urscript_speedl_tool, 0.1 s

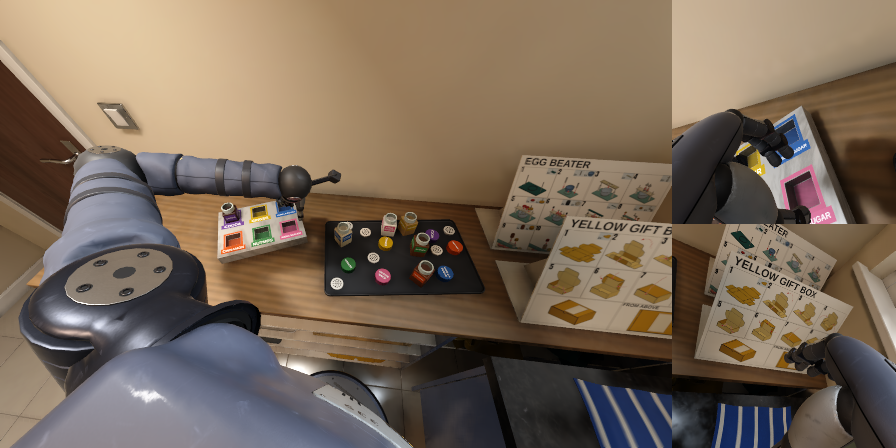R 498 264 -13, 0 100 0, 55 0 83, 96, tips 15 -12 123, 21 106 124, 4 106 125, -13 107 122, -28 104 102. L -120 505 476, -3 100 1, 39 2 -92, 47, tips 15 -16 124, 23 -77 126, 6 -78 126, -10 -40 66, -21 -39 59. Base. Head 34 50. Camera 634, 0 77 64, 100 0 0

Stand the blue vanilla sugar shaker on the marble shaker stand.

speedl(in_tool([0.000, 0.000, 0.000, 0.00, 0.00, 0.00]), a=5) # right
rq_move(0) # right
set_thumb([0.000, 0.000, 0.000]) # right
set_index([0.000, 0.000, 0.000]) # right
set_middle([0.000, 0.000, 0.000]) # right
set_ring([0.000, 0.000, 0.000]) # right
set_little([0.000, 0.000, 0.000]) # right
speedl(in_tool([0.212, 0.150, 0.014, -0.06, 0.07, -0.05]), a=5) # left
rq_move(130) # left
set_thumb([0.000, 0.000, 0.000]) # left
set_index([0.000, 0.000, 0.000]) # left
set_middle([0.000, 0.000, 0.000]) # left
set_ring([0.000, 0.000, 0.000]) # left
set_little([0.000, 0.000, 0.000]) # left
set_base([0.000, 0.000, 0.00])
set_head([0.00, 0.00])
